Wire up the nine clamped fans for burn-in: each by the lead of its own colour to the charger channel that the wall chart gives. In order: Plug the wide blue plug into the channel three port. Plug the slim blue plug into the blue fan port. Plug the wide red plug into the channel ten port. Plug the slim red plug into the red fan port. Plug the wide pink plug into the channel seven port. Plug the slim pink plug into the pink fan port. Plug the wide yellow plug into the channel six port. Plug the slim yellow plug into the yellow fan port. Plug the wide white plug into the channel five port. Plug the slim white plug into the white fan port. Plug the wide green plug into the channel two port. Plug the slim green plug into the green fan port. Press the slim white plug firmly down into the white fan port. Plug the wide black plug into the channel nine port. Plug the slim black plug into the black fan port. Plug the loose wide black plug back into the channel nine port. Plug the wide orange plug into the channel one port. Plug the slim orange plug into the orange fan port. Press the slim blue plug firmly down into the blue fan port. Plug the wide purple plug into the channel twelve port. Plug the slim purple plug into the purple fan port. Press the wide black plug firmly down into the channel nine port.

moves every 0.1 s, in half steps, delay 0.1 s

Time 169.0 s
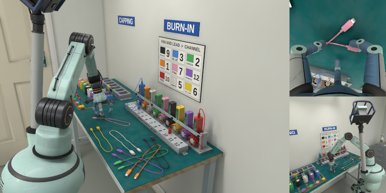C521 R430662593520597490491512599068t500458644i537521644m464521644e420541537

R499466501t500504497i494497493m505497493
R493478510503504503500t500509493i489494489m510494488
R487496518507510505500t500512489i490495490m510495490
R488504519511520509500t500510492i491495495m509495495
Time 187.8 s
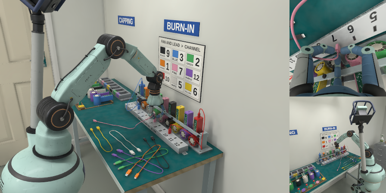C521 R512652559502600496551502586020t500481633i515509632m485508632e460540512

R496478504i501500500m499501500
R490462507t500501500
R474444502
R455434495
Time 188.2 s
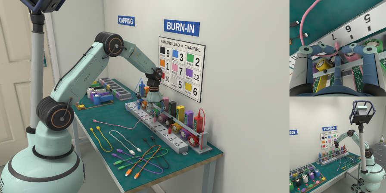C521 R511646559502600496551502586024t500480633i517510633m483510632e458537511

R433434489
R416440488501500501500
R408452506503500503500
R405460527
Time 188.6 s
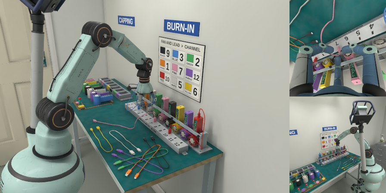C521 R498634558502600497551501586024t500480633i518510633m483510632e447526504

R407468547501500504500
R411474557503500503500
R421480553503500503500
R434484547
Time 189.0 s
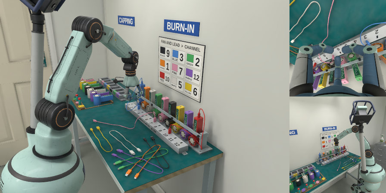C521 R476626568501600499551500586024t500480633i518510633m483510632e438520503

R452488536
R466492525
R481496512
R493500504501500501500
